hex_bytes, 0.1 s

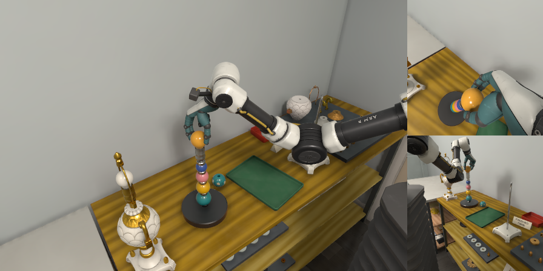R -44 508 705, -1 97 -24, -71 17 69, 48, tips 16 14 125, 24 77 125, 6 77 126, -10 41 57, -21 40 52. Base. Camera 855, -3 58 82, 100 6 0

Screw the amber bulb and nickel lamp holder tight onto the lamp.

8008008007EC81D874A737FD7F0801800800800800800800800800800800800800800800800
